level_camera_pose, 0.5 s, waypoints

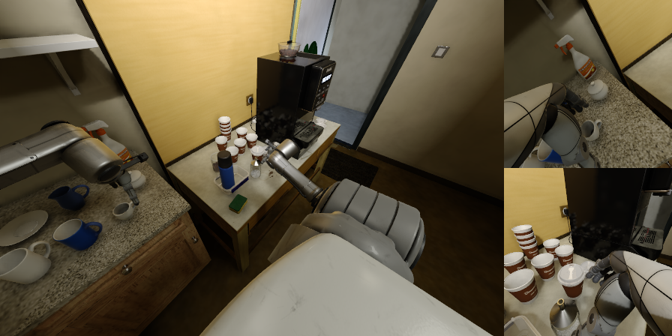R 77 614 739, -53 82 23, 39 0 92, 90, tips 10 -2 134, 25 104 135, 7 104 135, -11 104 131. L -414 453 359, 0 100 0, 75 0 -66, 104, tips 9 10 133, 25 -112 135, 6 -113 135, -11 -113 131. Camera 793, 0 69 72, 100 0 0
R519653435447582523539500592090t500500500i500500500m500500500r500500500 L396613340500600500575500434104t500500500i500500500m500500500r500500500

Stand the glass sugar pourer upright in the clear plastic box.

R518657435448582523539499592090
